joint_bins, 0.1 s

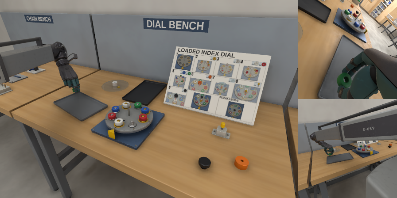R joints -27 84 284 -26 -110 133, 705 231 56, 0 0 -100, -34 -94 0, 29, tips 15 24 122, 23 67 123, 6 69 122, -8 30 72, -17 30 63. Torso joints 618. Base. Camera 138 -590 494, 74 45 -50, 50 -86 -3

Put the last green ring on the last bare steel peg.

128 128 128 128 128 128 38 128 128 128 128 128 128 128 128 128 128 128 128 128 128 127 128 128 128 128
